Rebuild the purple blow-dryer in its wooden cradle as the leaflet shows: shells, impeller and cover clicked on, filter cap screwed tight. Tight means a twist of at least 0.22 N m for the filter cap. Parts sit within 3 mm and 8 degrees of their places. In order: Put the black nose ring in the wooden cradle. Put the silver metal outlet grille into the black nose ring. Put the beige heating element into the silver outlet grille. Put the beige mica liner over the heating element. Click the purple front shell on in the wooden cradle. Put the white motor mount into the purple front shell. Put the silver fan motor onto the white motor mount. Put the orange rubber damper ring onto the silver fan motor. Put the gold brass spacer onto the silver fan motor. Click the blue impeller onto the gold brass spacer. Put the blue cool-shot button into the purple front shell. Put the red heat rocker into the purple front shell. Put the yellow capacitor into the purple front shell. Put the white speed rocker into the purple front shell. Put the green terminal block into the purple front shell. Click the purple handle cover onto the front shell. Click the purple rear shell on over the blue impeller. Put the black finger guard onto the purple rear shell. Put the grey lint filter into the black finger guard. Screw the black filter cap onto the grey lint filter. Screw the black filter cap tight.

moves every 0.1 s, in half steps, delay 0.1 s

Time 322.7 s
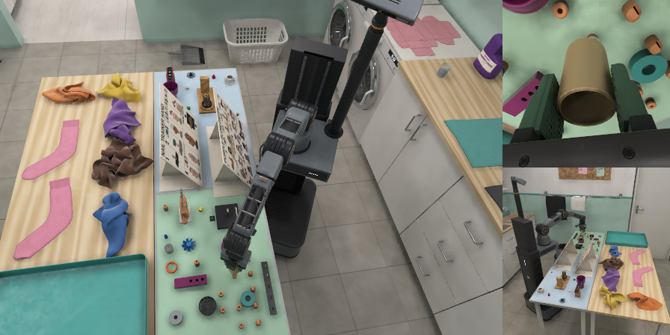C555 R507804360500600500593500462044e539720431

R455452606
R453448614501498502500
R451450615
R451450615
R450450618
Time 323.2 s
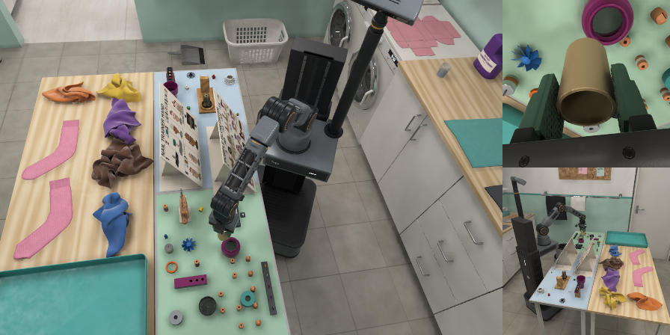C555 R494791390499600499593500463044e537698450

R449452616
R448454617
R448462619
R448468621502498499500
R446470622
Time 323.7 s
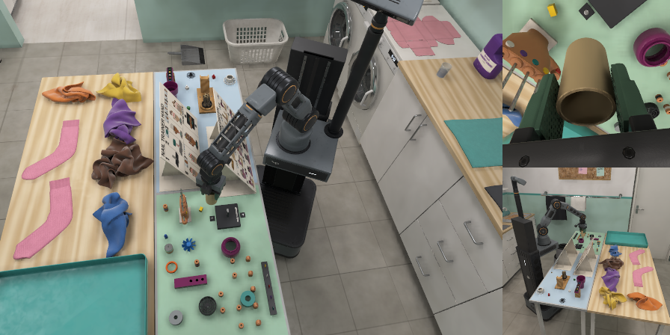C555 R481779421500600499593500464044e537687469

R448472621
R448472621503500501500
R446472622503500501490
R446472622
R446472622
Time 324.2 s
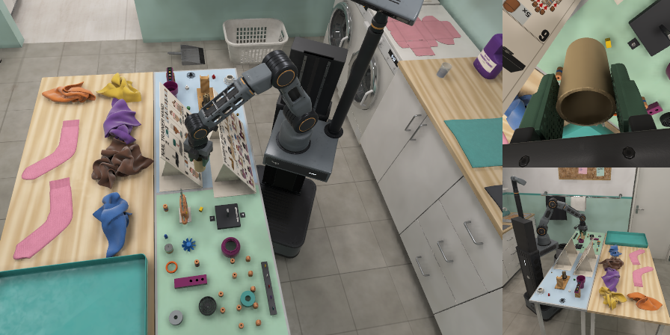C555 R467772453500600499593500464044e536683482

R446472622
R447472624
R445472625503498501500
R446472622
R446472622
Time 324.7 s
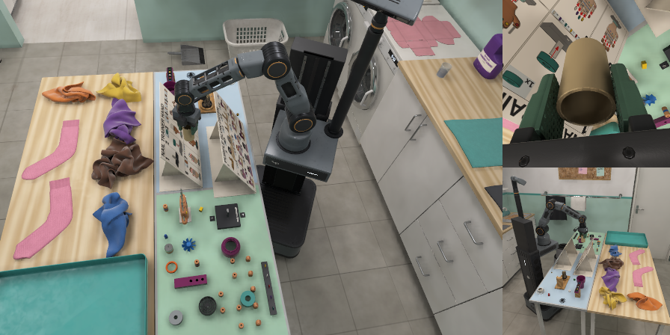C555 R454765482500600500594500465044e533683491

R446472622
R449474616
R454476607
R465482581
R475488553
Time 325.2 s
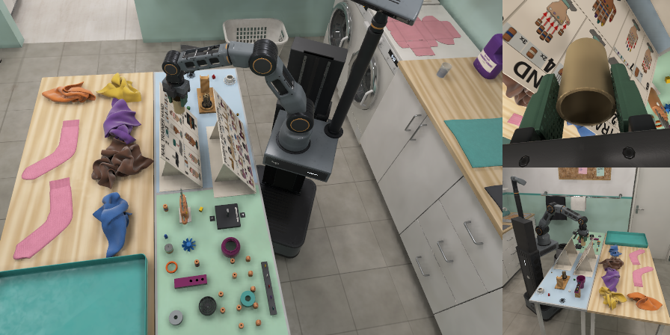C555 R441758513500600499594500465044e523689502

R488494524
R496498509
hold
hold
B499500500
